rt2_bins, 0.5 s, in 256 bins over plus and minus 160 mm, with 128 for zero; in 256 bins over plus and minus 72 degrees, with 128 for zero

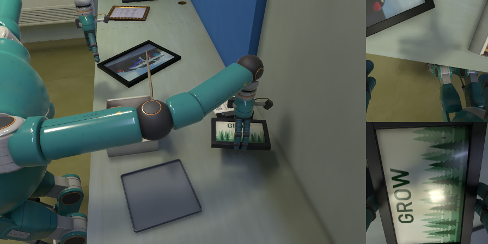R 700 -213 109, 0 0 -100, -40 -92 1, 115, tips 0 -67 146, 12 65 147, -12 65 147. L 339 326 175, 0 -17 -98, 1 -98 17, 126, tips 0 75 145, 12 -74 147, -12 -74 147. Base. Camera 303 -788 787, 25 68 -69, 94 -35 -1

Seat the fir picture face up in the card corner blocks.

0 127 128 135 128 128 128 53 128 128 128 128 128 128 128 128 128 128 128 128 128 128 128 0 128 128 128 128 128 128 128 128 128 128 128 128
